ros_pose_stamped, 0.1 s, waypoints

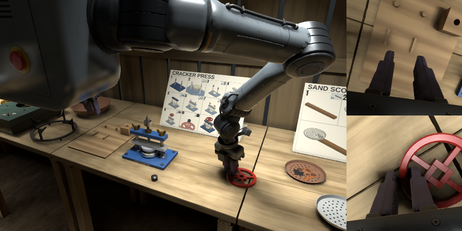R 408 -346 16, 22 -9 -97, -40 -92 0, 22. L 402 286 153, 30 3 -95, 11 -99 0, 31. Base. Camera -368 -486 595, 82 40 -42, 43 -90 -2
right_pose: {position: {x: 0.4083, y: -0.3462, z: 0.0161}, orientation: {x: 0.972, y: -0.201, z: 0.121, w: 0.024}}
right_gripper: {position: 0.0221}
left_pose: {position: {x: 0.4015, y: 0.2861, z: 0.1529}, orientation: {x: -0.987, y: -0.056, z: -0.151, w: 0.008}}
left_gripper: {position: 0.0306}
base: {forward: 0.0000, left: 0.0000, turn_left: 0.000}

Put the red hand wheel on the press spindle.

right_pose: {position: {x: 0.4082, y: -0.3464, z: 0.0163}, orientation: {x: 0.972, y: -0.201, z: 0.120, w: 0.022}}
right_gripper: {position: 0.0001}
left_pose: {position: {x: 0.4017, y: 0.2857, z: 0.1531}, orientation: {x: -0.987, y: -0.057, z: -0.151, w: 0.007}}
base: {forward: 0.0001, left: -0.0001, turn_left: 0.001}
